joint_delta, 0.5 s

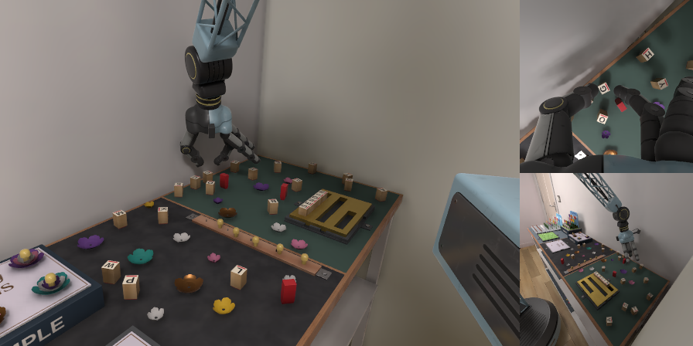R joints -54 62 -19 73 10 29 109, 763 575 73, 36 7 -93, 33 -94 5, 26, tips 0 -26 176, 30 122 159, 0 24 178, -30 125 157. Torso joints 587. Base. Camera -102 374 394, 93 6 -37, 9 -99 6

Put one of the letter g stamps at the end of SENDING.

R501528503489505484503507t500496500i500503497m500504500r500500500 B500500500
